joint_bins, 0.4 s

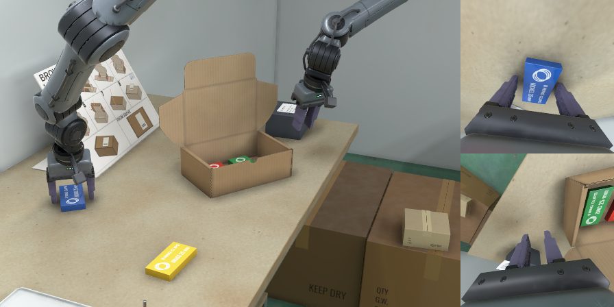R joints 45 42 -98 104 -37 -53 130, 356 -169 911, 31 0 -95, 3 100 1, 30. L joints 23 46 -55 56 -32 -10 57, 456 448 818, 30 -9 -95, 28 96 0, 76. Torso joints 659. Base. Camera -870 853 1517, 77 -50 -40, -54 -84 1

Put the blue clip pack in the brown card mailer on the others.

128 128 128 128 128 128 128 80 128 128 128 128 128 128 128 97 128 128 128 128
